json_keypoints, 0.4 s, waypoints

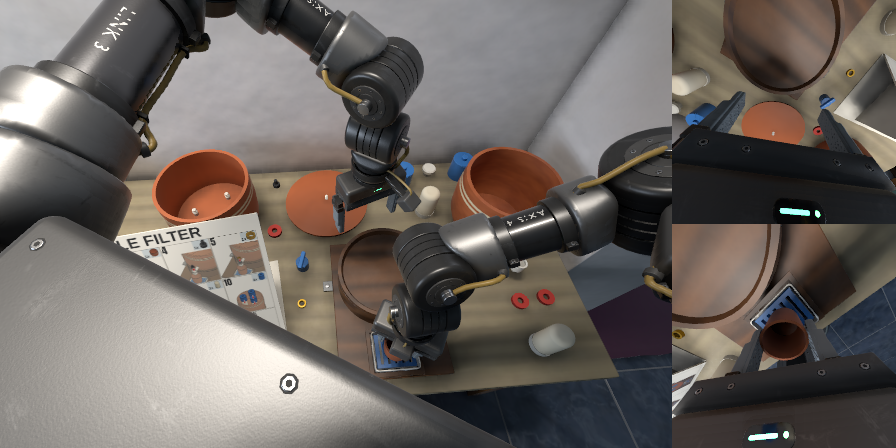R 292 -16 82, 0 0 -100, 0 -100 0, 57. L 460 132 192, 0 0 -100, -77 64 0, 102. Base. Head 26 57. Camera 113 30 715, 49 23 -84, 43 -90 0
{"right": {"points": [291.7, -15.7, 201.7, 291.6, 22.1, 81.6, 291.5, -54.5, 81.9]}, "left": {"points": [459.9, 131.9, 311.8, 412.7, 170.4, 191.7, 506.6, 92.6, 191.8]}, "base": [0.0, 0.0, 0.000], "head": [0.448, 1.000]}

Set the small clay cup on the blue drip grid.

{"right": {"points": [292.0, -16.0, 190.7, 292.2, 20.5, 70.6, 292.1, -53.2, 70.8]}, "left": {"points": [459.8, 131.7, 311.8, 412.6, 170.4, 191.8, 506.6, 92.5, 191.8]}, "base": [-0.1, 0.0, 0.000]}
